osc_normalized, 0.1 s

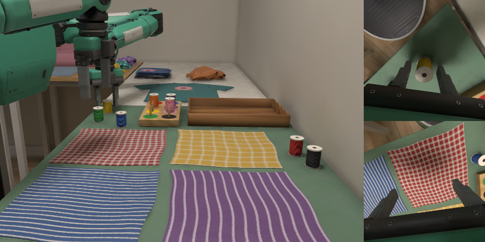R 453 -215 156, 0 0 -100, 0 100 0, 110. L 349 98 31, 0 0 -100, 70 71 0, 51. Base. Camera 788 -974 321, -16 94 -29, 99 17 1

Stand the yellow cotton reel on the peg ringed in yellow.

[0.000, 0.000, 0.000, 0.000, 0.000, 0.000, -1.00, -0.001, -0.002, -0.020, 0.000, 0.000, 0.000, 0.08, 0.000, 0.000, 0.000]
